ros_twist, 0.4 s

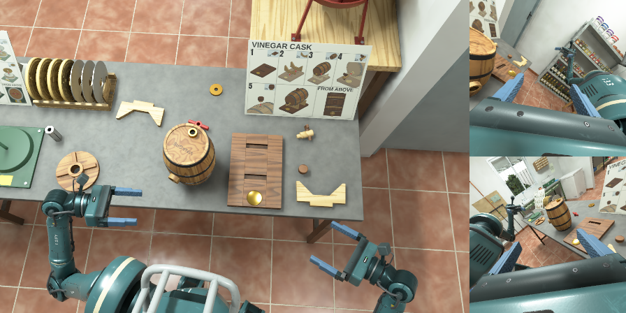R 387 -216 324, 14 97 -20, 95 -19 -25, 110. L 260 290 318, 40 -91 -12, -80 -41 43, 91. Base. Camera 143 -65 1377, 32 15 -93, 42 -91 0

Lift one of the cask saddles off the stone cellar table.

right_twist: {linear: {x: 0.000, y: 0.000, z: 0.000}, angular: {x: 0.00, y: 0.00, z: 0.00}}
right_gripper: {position: 0.110}
left_twist: {linear: {x: 0.167, y: -0.076, z: 0.086}, angular: {x: -0.63, y: 0.10, z: -0.23}}
left_gripper: {position: 0.064}
cmd_vel: {linear: {x: 0.000, y: 0.000}, angular: {z: 0.000}}
